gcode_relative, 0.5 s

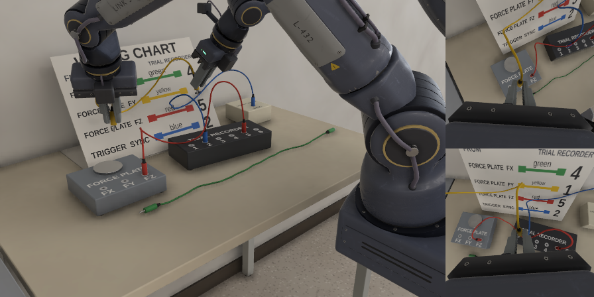R 596 154 216, 57 14 -81, 23 -97 0, 10. L 557 400 199, 39 -25 -89, -54 -84 0, 10. Base. Camera -212 768 488, 70 -59 -40, -65 -76 -1

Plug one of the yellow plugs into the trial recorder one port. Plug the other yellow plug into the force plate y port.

T1 G91 G1 X4.8 Y16.0 Z-87.7 A1.9 B-7.3 C-12.3 S0.0
T2 G91 G1 X1.3 Y-9.6 Z-82.7 A-6.2 B-9.6 C2.7 S0.0
